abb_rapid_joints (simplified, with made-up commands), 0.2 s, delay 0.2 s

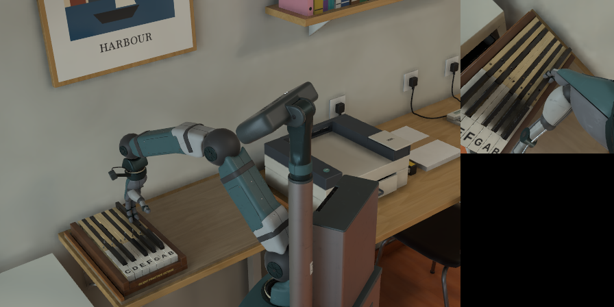R joints 8 29 82 70 20, 571 -49 112, -54 29 -79, 70 -38 -61, 96, tips 15 -36 106, 23 130 107, 3 130 108. Torso joints 476. Base. Camera -565 1291 1233, 46 -76 -47, -87 -49 -5
MoveAbsJ [8.4,28.9,82.0,69.6,19.9], v10, fine, tool0;
g_MoveTo 96.0;
Set_thumb [15.4,-36.5,106.2];
Set_index [23.1,129.7,107.1];
Set_middle [2.6,130.1,108.3];
Set_torso [476.0];
Set_base [0.0,0.0,0.0];

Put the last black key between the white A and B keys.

MoveAbsJ [8.4,29.3,81.6,69.8,20.1], v20, fine, tool0;
g_MoveTo 79.0;
Set_thumb [78.1,66.0,97.9];
Set_index [30.3,144.8,95.3];
Set_middle [5.1,152.9,101.9];
